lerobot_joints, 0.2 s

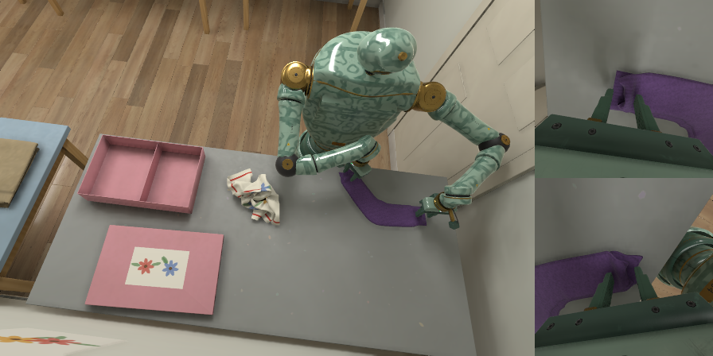R joints 76 2 -85 118 115 -134 33, 308 49 30, 2 0 -100, -79 -61 -2, 37. L joints 61 69 -55 116 113 -112 83, 444 349 34, 1 0 -100, 7 -100 1, 37. Torso joints 235. Base. Camera 888 -283 1112, -43 -1 -90, -13 99 5
{"right_j1.pos": 75.8, "right_j2.pos": 2.1, "right_j3.pos": -85.0, "right_j4.pos": 117.5, "right_j5.pos": 115.3, "right_j6.pos": -133.6, "right_j7.pos": 32.7, "right_grip.pos": 34, "left_j1.pos": 61.5, "left_j2.pos": 68.9, "left_j3.pos": -54.8, "left_j4.pos": 116.3, "left_j5.pos": 112.7, "left_j6.pos": -112.5, "left_j7.pos": 83.4, "left_grip.pos": 34, "t1.pos": 234.6, "forward.pos": 0.0, "left.pos": 0.0, "turn_left.pos": 0.0}

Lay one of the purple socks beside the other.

{"right_j1.pos": 81.9, "right_j2.pos": 2.4, "right_j3.pos": -83.3, "right_j4.pos": 119.8, "right_j5.pos": 122.7, "right_j6.pos": -133.4, "right_j7.pos": 37.4, "right_grip.pos": 36, "left_j1.pos": 65.7, "left_j2.pos": 69.4, "left_j3.pos": -54.7, "left_j4.pos": 117.2, "left_j5.pos": 118.6, "left_j6.pos": -117.3, "left_j7.pos": 84.2, "left_grip.pos": 36, "t1.pos": 235.4, "forward.pos": 0.0, "left.pos": -0.1, "turn_left.pos": 0.0}
